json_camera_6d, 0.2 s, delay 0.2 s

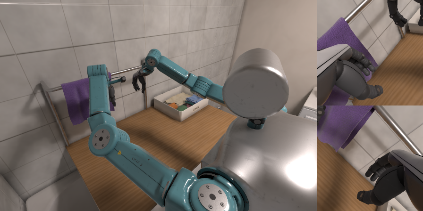R -108 -92 911, 1 86 51, -72 -35 60, 36, tips 15 21 125, 21 73 125, 4 73 125. L -229 -22 798, 14 80 58, 38 50 -78, 36, tips 15 -21 125, 21 -72 125, 4 -73 125. Base. Camera 762, -1 -86 -51
{"right": {"position": [-0.108, -0.092, 0.911], "rotation": [-0.697, 0.374, -0.612, -0.717, -0.350, 0.603], "gripper": 0.036, "thumb": [0.015, 0.021, 0.125], "index": [0.021, 0.073, 0.125], "middle": [0.004, 0.073, 0.125]}, "left": {"position": [-0.229, -0.022, 0.798], "rotation": [0.916, -0.323, 0.236, 0.377, 0.498, -0.781], "gripper": 0.036, "thumb": [0.015, -0.021, 0.125], "index": [0.021, -0.072, 0.125], "middle": [0.004, -0.073, 0.125]}, "base": [0.000, 0.000, 0.000]}

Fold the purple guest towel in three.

{"right": {"position": [-0.108, -0.092, 0.912], "rotation": [-0.697, 0.373, -0.613, -0.717, -0.350, 0.603], "gripper": 0.036, "thumb": [0.015, 0.021, 0.125], "index": [0.021, 0.073, 0.126], "middle": [0.004, 0.073, 0.125]}, "left": {"position": [-0.229, -0.023, 0.799], "rotation": [0.917, -0.322, 0.237, 0.377, 0.497, -0.782], "gripper": 0.036, "thumb": [0.015, -0.021, 0.125], "index": [0.021, -0.072, 0.125], "middle": [0.004, -0.073, 0.125]}, "base": [0.000, 0.034, 0.004]}
